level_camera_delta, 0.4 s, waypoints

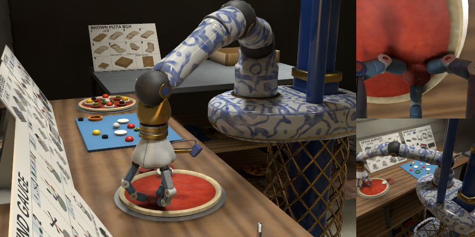R -55 440 891, -1 100 1, -42 0 -91, 32, tips 0 -23 132, 22 13 132, -21 13 132. Base. Camera 459, 0 27 96, 100 1 0

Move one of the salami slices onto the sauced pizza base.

R500505500500500500503t500498500i501501500m499500500
